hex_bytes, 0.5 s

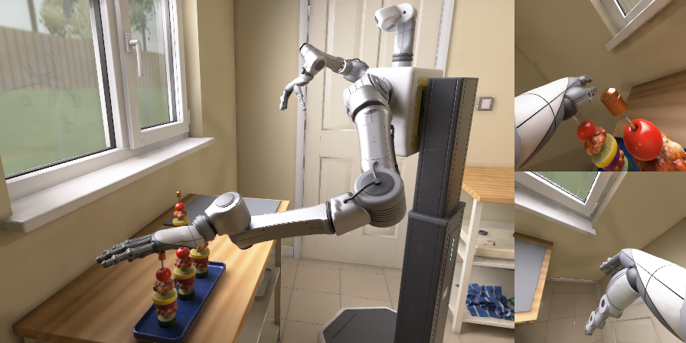R 164 106 1566, 0 100 0, -73 0 69, 104, tips 9 -10 133, 25 112 135, 7 113 135, -11 113 131. L -244 417 658, -43 88 -19, 80 47 37, 39, tips 30 -105 101, 29 -154 105, 5 -166 110, -19 -157 105. Base. Camera 536, 0 26 97, 100 1 0

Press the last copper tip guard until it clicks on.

7EC7FB7FE8008008000008008008008008008008008008008008008007DA8808CA8008008009F5800800800800800800800800800800800800800800800
